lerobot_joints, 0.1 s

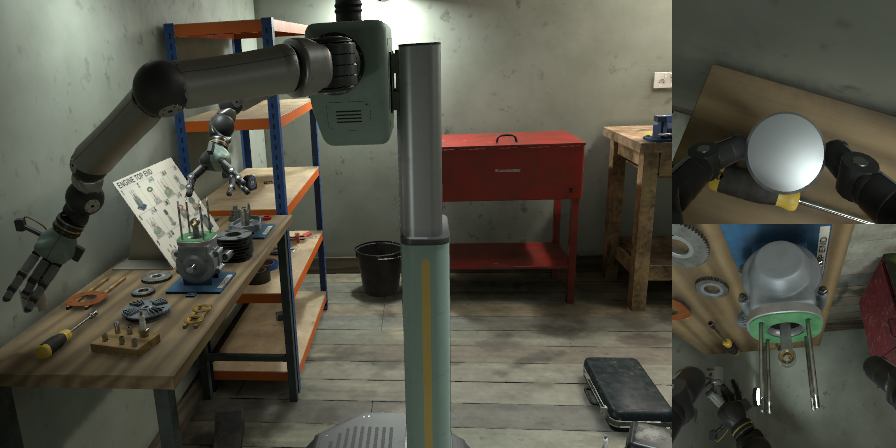R joints 86 60 -106 109 -38 22 -37, 488 -129 228, 0 71 -70, -100 0 0, 100, tips 0 -60 145, 23 102 129, 0 58 147, -23 103 129. L joints 89 44 -123 78 -33 -22 -134, 723 377 137, 57 15 -81, 23 -97 -1, 45, tips 0 33 145, 23 -78 145, 0 -29 146, -23 -78 145. Torso joints 831. Base. Camera -113 1534 596, 14 -95 -27, -99 -13 -5
{"right_j1.pos": 86.0, "right_j2.pos": 60.1, "right_j3.pos": -105.5, "right_j4.pos": 109.3, "right_j5.pos": -37.6, "right_j6.pos": 21.6, "right_j7.pos": -37.1, "right_grip.pos": 79, "right_thumb_x.pos": 0.0, "right_thumb_y.pos": -59.8, "right_thumb_z.pos": 145.3, "right_index_x.pos": 23.0, "right_index_y.pos": 102.5, "right_index_z.pos": 129.3, "right_middle_x.pos": 0.0, "right_middle_y.pos": 57.8, "right_middle_z.pos": 146.9, "right_ring_x.pos": -23.0, "right_ring_y.pos": 102.9, "right_ring_z.pos": 128.7, "left_j1.pos": 89.4, "left_j2.pos": 43.9, "left_j3.pos": -122.9, "left_j4.pos": 78.4, "left_j5.pos": -33.3, "left_j6.pos": -21.7, "left_j7.pos": -134.0, "left_grip.pos": 35, "left_thumb_x.pos": 0.0, "left_thumb_y.pos": 33.1, "left_thumb_z.pos": 144.9, "left_index_x.pos": 23.0, "left_index_y.pos": -77.9, "left_index_z.pos": 145.4, "left_middle_x.pos": 0.0, "left_middle_y.pos": -29.2, "left_middle_z.pos": 146.4, "left_ring_x.pos": -23.0, "left_ring_y.pos": -78.2, "left_ring_z.pos": 144.6, "t1.pos": 831.2, "forward.pos": 0.0, "left.pos": 0.0, "turn_left.pos": 0.0}

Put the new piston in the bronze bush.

{"right_j1.pos": 86.0, "right_j2.pos": 60.1, "right_j3.pos": -105.5, "right_j4.pos": 109.3, "right_j5.pos": -37.6, "right_j6.pos": 21.6, "right_j7.pos": -37.1, "right_grip.pos": 79, "right_thumb_x.pos": 0.0, "right_thumb_y.pos": -59.4, "right_thumb_z.pos": 145.4, "right_index_x.pos": 23.0, "right_index_y.pos": 102.3, "right_index_z.pos": 129.2, "right_middle_x.pos": 0.0, "right_middle_y.pos": 58.3, "right_middle_z.pos": 146.9, "right_ring_x.pos": -23.0, "right_ring_y.pos": 102.5, "right_ring_z.pos": 128.2, "left_j1.pos": 93.1, "left_j2.pos": 45.5, "left_j3.pos": -121.3, "left_j4.pos": 88.5, "left_j5.pos": -39.5, "left_j6.pos": -26.2, "left_j7.pos": -129.8, "left_grip.pos": 24, "left_thumb_x.pos": 0.0, "left_thumb_y.pos": 21.6, "left_thumb_z.pos": 142.9, "left_index_x.pos": 23.0, "left_index_y.pos": -78.0, "left_index_z.pos": 144.9, "left_middle_x.pos": 0.0, "left_middle_y.pos": -13.0, "left_middle_z.pos": 142.3, "left_ring_x.pos": -23.0, "left_ring_y.pos": -77.9, "left_ring_z.pos": 144.8, "t1.pos": 831.2, "forward.pos": 0.1, "left.pos": 0.0, "turn_left.pos": 0.0}
